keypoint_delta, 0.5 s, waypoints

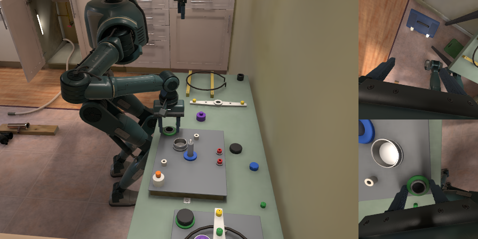R -39 682 870, 0 100 0, -100 0 -2, 53. L 11 491 1727, 0 100 0, 16 0 -99, 110. Base. Camera 741, 0 59 81, 100 0 0

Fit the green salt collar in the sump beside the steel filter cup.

R500508501516500497485500499 L500500500 B500500500
